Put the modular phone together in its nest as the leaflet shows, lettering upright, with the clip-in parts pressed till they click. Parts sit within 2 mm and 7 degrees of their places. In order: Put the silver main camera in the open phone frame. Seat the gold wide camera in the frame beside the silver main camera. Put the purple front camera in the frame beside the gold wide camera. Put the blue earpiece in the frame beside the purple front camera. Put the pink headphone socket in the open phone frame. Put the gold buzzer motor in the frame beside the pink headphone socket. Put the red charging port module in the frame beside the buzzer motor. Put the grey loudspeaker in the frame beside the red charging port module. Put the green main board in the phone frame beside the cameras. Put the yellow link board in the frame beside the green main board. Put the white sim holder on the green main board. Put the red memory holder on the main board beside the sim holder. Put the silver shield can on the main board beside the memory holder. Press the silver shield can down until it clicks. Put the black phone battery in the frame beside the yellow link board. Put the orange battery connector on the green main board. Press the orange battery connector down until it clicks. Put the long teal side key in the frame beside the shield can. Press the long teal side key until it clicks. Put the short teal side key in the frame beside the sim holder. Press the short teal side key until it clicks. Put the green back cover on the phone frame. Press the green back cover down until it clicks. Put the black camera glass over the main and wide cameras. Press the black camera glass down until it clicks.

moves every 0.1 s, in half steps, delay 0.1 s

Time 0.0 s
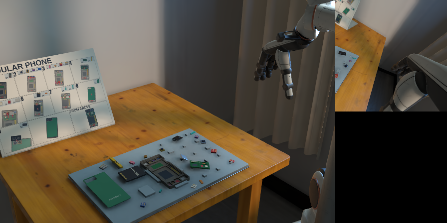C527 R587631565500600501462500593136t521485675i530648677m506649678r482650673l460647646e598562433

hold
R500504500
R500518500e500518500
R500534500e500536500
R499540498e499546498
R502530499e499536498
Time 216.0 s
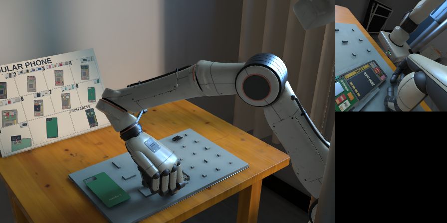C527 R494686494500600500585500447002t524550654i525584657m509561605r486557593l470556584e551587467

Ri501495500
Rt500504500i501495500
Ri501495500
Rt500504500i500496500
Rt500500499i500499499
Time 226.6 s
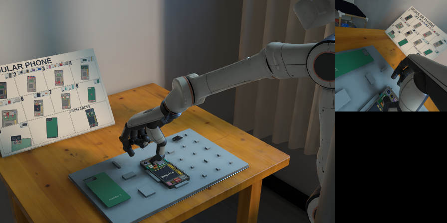C527 R479677527495600501416495554038t521526667i521608668m509562605r486557594l470556584e586571455

R497498505504528499500
R497498505504528499500
R497498505504528499500
R497498505504526499500
R497498505504522499500
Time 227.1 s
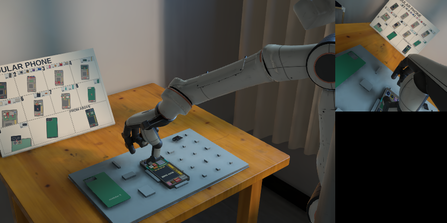C527 R478677529496600504433494574038t521526667i521608668m509562605r486557594l470556584e585571454

R499502504502516499500
R500508500
R502512499
R502510499
R504510499
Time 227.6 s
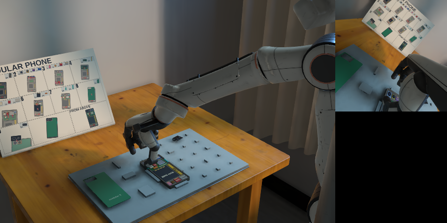C527 R477679530496600505440494580038t521526667i521608668m509562605r486557594l470556584e583572455

R504514499
R502520499
R502526501
R505530503t501498501
R505532503t502497502
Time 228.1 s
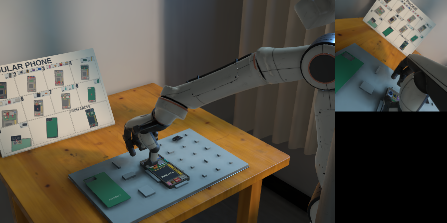C527 R477680529497600504440495580036t520528665i521608668m509562605r486557594l470556584e582572455

Rt502496503
Rt503495503
R506530505t503494504
Rt504494504
R506530505505502503500t505494504
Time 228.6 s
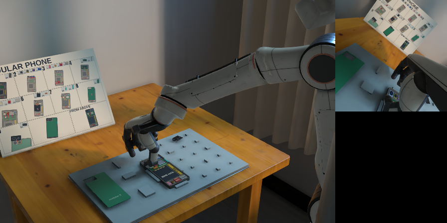C527 R477680529497600503440496580036t519528665i521608668m509562605r486557594l470556584e582572456

Rt505493505
Rt506493505
hold
R507528504t508493504
R509520504
R507508504t509493503
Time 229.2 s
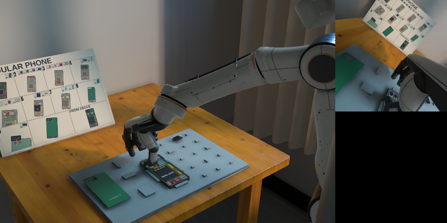C527 R476680529497600503440496580037t518527666i521608668m509562605r486557594l470556584e582572456

R505494503
R502480499505498503500t507493503i500501502
R498468492503490503500t504495502
R492464486502480501500t496501500
R488470479500470500500t494504499
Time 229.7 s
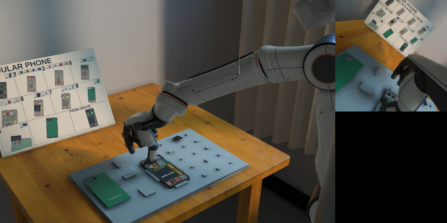C527 R477676529497600505437494578044t528520670i521609670m509562605r486557594l470556584e584572454

R482478474498462501500
R480484473498460501500
R480488473498460501500
R481492472498460501500
R480494473498458501500
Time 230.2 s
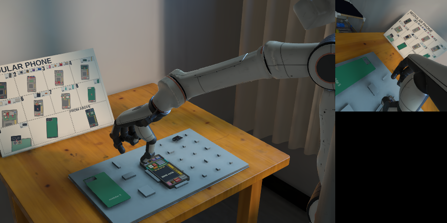C527 R472671522497600504415495553040t522524669i521609670m509562605r486557594l470556584e586571454

R478496469496456501500
R475498466496454501500
R472496462496448501500
R469498457496440501500
R466498454496434501500
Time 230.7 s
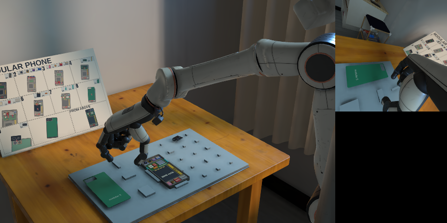C527 R465670513497600503401497512040t522524669i521609670m509562605r486557594l470556584e581573457

R463498450498432499500
R466498454498436499500
R469498457496442499500
R475498466496454499500
R484498475496468501500
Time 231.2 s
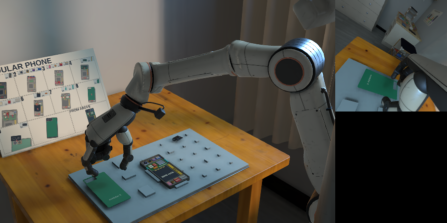C527 R456670501498600502411499454040t522524669i521609670m509562605r486557594l470556584e567578465

R492498486496482501500
hold
hold
hold
R502498499500500500500
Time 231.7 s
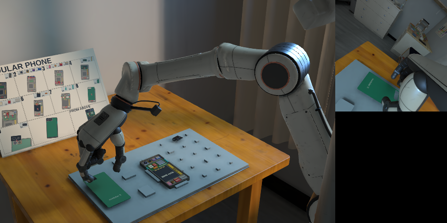C527 R453670497498600500420499440040t522524669i521609670m509562605r486557594l470556584e562581468

Rt500497502i500504503m500500505r500500501
Rt501486507i502517508m499500526r500497514l501498505
Rt501475508i505529508m497526556r498511551l502499533
Rt496473505i506532502m497569562r495552574l497529564
Rt496478500i507519499m498582542r496585559l488578558
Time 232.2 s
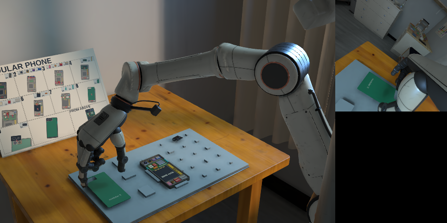C527 R453670497498600500420499440079t523504677i524634679m507574651r485558631l472552607e562581468

Rt501485498i504508499m500558514r499573525l488582528
Rt502491499i502503500m500525501r501542502l493558496
Rm500507499r501517498l500523491
Rr500508499l501510495
hold
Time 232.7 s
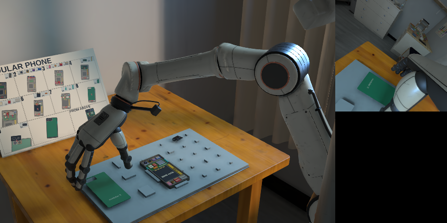C527 R453670497498600500420499440136t521484675i529648677m506649678r483648673l461641649e562581468

hold
Rt500506502i500498501m500499500r500499500l500501500
R503500497t500513502i500493501m500493500r500494500l501495503
Rt500516501i500488501m500488500r500489500l501491505
R503500497i501489500m500488500r500489500l501491505
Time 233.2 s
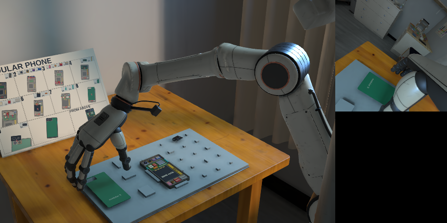C527 R453670497498600500420499440128t521494677i529642679m506644678r483645673l460643648e562581468

Rt500509499i501490499m500488500r500489500l500490504
R504500499t500511500i500490500m500488500r500489500l500490504
R504500499t500515500i500489500m500488500r500489500l500489503
Rt500514500i500488500m500488500r500489500l499490501
R501500498t500511500i500489500m500488500r500489500l499492499
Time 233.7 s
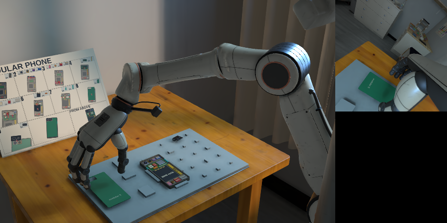C527 R454671497498600500420499440089t521513677i530623678m506624678r483626673l462622656e563581468

Rt500509500i500489500m500488500r500489500
R503502497t500499500i500499500m500499500r500492500l500499499
Rt500503500i500498500m500500499r499493500l500497500
Rt500501500i500496500m500496500r499497500l500496500
R504498499t500501500i500498500m500498500r500497500
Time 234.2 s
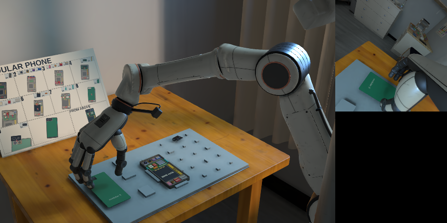C527 R454672496498600500420499440071t521522677i530613678m506615677r482612673l461615655e563581468

R504500499t500504499i500496499m500497500
Rt500501500i500498500m500497500
R501500498t500502500m500499500
Rt500499500m500499500
R503500497m500499500
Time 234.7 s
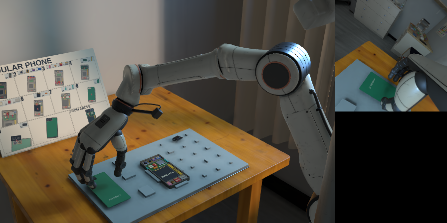C527 R454672496498600500420499440063t521525676i530609678m506610678r482610673l461612655e563581468

hold
hold
R502500499
R503500497
R503504497
R508516493
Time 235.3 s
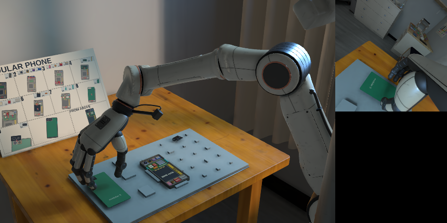C527 R454673496498600500420499440064t521524676i530608678m506609678r482610673l461612655e563581467

R511530488
R508528491
R503516497
R502506499
R502504499
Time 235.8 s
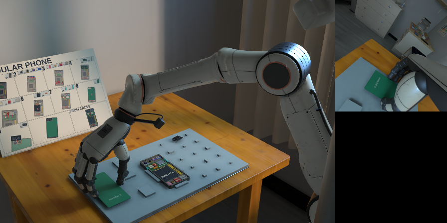C527 R455679494499600500420499440064t521524676i530608678m506609678r482610673l461612655e563581467

Rt500500501
hold
Rt500499501m500498501r500497500l500496500
Rt500499500m500495500r500494500l500494500
Rl500494500
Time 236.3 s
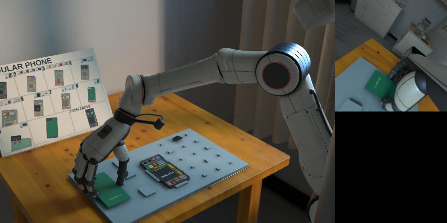C527 R455679494499600500420499440063t521524677i530608678m506608678r482610673l461611655e563581467

Rt500504499i500498499m500500499r500495499
Rt501508499i500496499
Rm500500499r500499500
hold
Rm500498500
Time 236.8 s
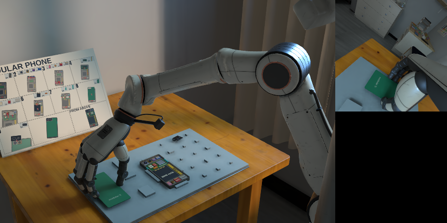C527 R455679494499600500420499440060t522526676i530607677m506608677r483603672l461606655e563581467

Rt500506499i500497500r500499500
Rt500507499m500498500
Ri500497500l500499500
R502498499i500497500m500497500
Rt500506500
Rt500506500i500497500r500499500
Rt500505500i500497500m500497500
Ri500497500
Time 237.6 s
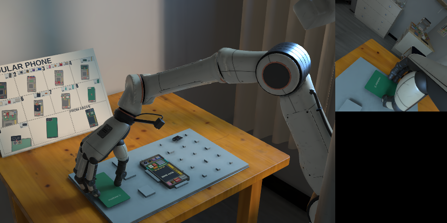C527 R455678494499600500420499440051t521532676i530603678m506605678r483602673l460605655e563581467

Rt500502500i500499500m500498500r500501500l500501500
Rt500497500i500503500m500501499r500505500l500504500
Rt500493501i500507501m500504500r500507500l500507500
Rt500492501r500506500
Rt500491501i500507501
Rt500493500
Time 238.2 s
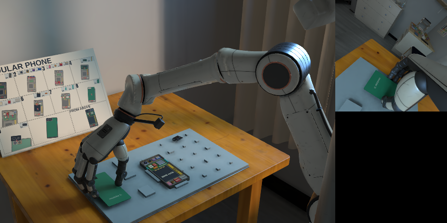C527 R455679494498600500420499440060t521527677i530608679m506608678r483608673l460611655e563581467

Rt500495500i500501499
Rt500497500i500499499
Rt500499500
Rt500502500
Rt500501500
Rt500505500i500499500m500499500
Rt501509499i500496500m500498499
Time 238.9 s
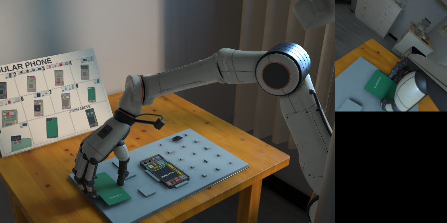C527 R455679494498600500420499440066t521522677i530609678m506609678r482609673l460612655e563581467

R502494499
R502488499m500497500r500494500l501494500
R502478501t500502500r500493500l501493500
R499470504t500501500
R496470507t499500500i500499500m500499500
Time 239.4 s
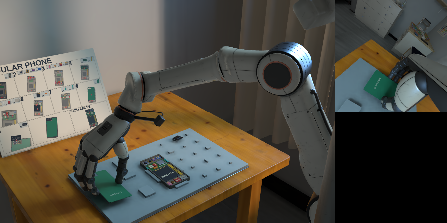C527 R455676495498600500420499440058t522528676i530607678m506606678r482603673l461606655e563580467

R493474510
R493480512t499500500
R496488507
R499494502
Ri500501500
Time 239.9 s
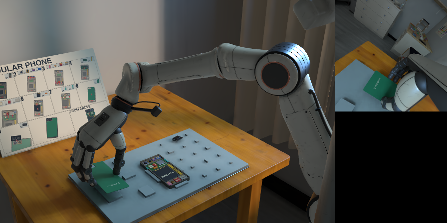C527 R453671497498600500420499440058t521527676i530606678m506606678r482602673l461605655e562581468

Rt500499500m500501500r500506500l500506500
Rt500498500i500503500m500503500r500507500l500507500
Ri500502500
hold
hold
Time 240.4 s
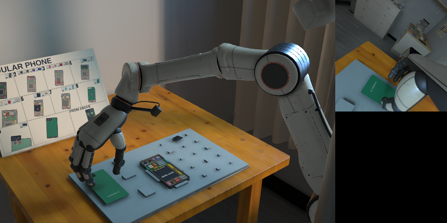C527 R453671497498600500420499440063t521525676i530609678m506609678r482609673l461612655e562581468

R504506501
R505516503
R506528505500502500500
R505532503
R504524501
R504514501
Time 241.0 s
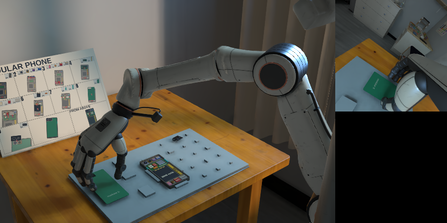C527 R454676498499600500419499441063t521525676i530609678m506609678r482609673l461612655e561582469

R504508499
R502504499
hold
R502500499t501499500
Rt501501500i500498500m500497500r500497500l500497500
Rt500501500i500495500m500495500r500495500l500495500
Rt500500501m500499500r500495500l500495500
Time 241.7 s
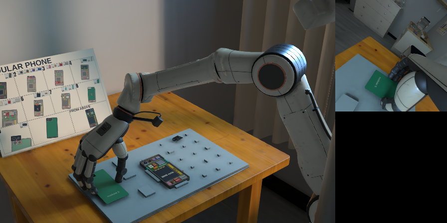C527 R454679498499600500419499441063t521525676i530608678m506608678r482609673l461611655e561582469

Rt500504500i499500500
Rt501507499i500499499m500500499
Ri500499500
Rt500507499i500497500m500498500r500498500l500499500
Rt500506500m500498500
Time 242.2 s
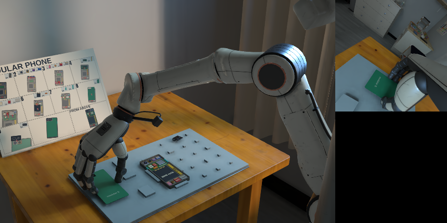C527 R454679498499600500419499441058t522527676i530606678m506608677r483604673l461606655e561582469

Rt500506500i500497500m500497500l500498500
Ri500496500m500497500r500499500
Rt500506499m500496499
Rt500505499i500496499
R502496499t500505499m500496499r500497500l500497500
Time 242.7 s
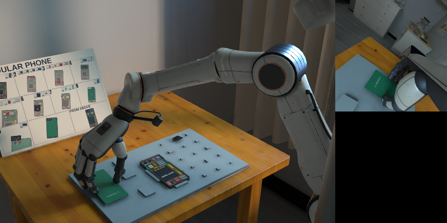C527 R454678498499600500419499441051t521532676i530603678m506605678r483601673l461604655e561582469

R504488501i500497500m500496500
R512476505
R524468512501500502500
R546470522
R565476531501498502500
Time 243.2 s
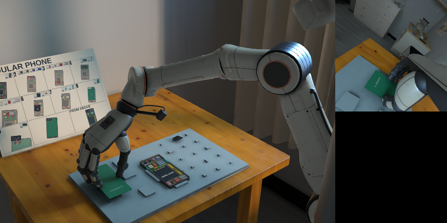C527 R457674500498600500419498441050t521532676i530602678m506605678r483599673l461602655e564580468

R583480541502498501500
R595486547502500501500
R598494549502500501500
R596498549
R586500544502498499500
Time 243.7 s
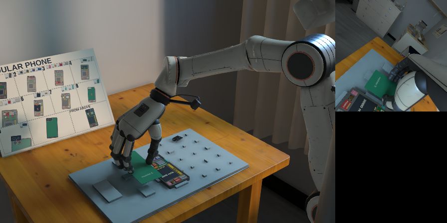C527 R481670512494600502420497440050t522532676i530602678m506605678r483598673l461601655e577575466

R576500538
R555498526
R534498517501500498500
R515500508
hold
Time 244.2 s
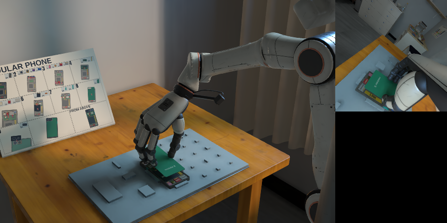C527 R495670520493600504420497440050t522532676i530602678m506605678r483598673l461601655e583574465

R502498499
hold
R501498498
R505504494500498500500
R510510491
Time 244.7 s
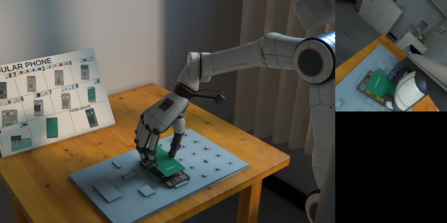C527 R496671519494600504420498440050t522532676i530602678m506605678r483598673l461601655e583574465

R512518490
R510522491501498502500
R506520492
R503514497
R502508499
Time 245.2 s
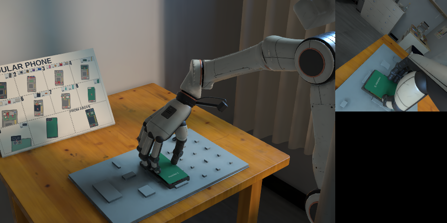C527 R497676517494600504421497438050t522532676i530602678m506605678r483598673l461601655e583573465

R502504499
R502500501
R505500503
R504500501502500499500
R503498497503500497500
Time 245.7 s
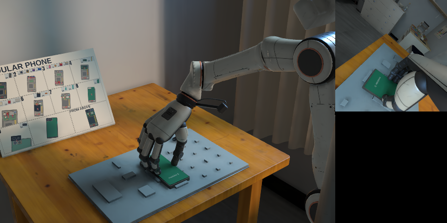C527 R498677518494600503421497438050t522533676i530602678m506605679r483598673l461601655e583574465

R503498495
R503498495
hold
R503500495
R503500495t500502500i500500499m500499499r500503500l500503500
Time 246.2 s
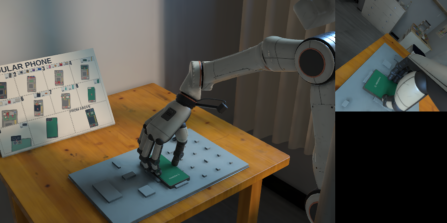C527 R498677517495600505421499438050t522532676i530602678m506605678r483598673l461601655e583573464

R505498494t500496501i500504500m500502500r500507500l500507500
R507498494t500493500i500507500m500504499r500510500l500510500
R506498492t501491501m501504500
Rt500494500l500504500
R504496499t500498500m500501500
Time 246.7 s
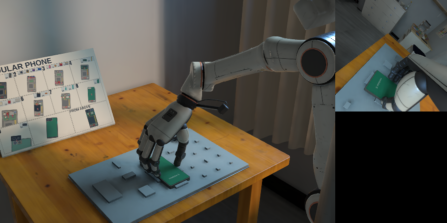C527 R498677516495600505421499438062t521525677i529608678m506608678r483609673l461611655e584573463

R504492499r500501500
R502488499
R501486502494500495500
R501484502491500492500
R501490502494502493500
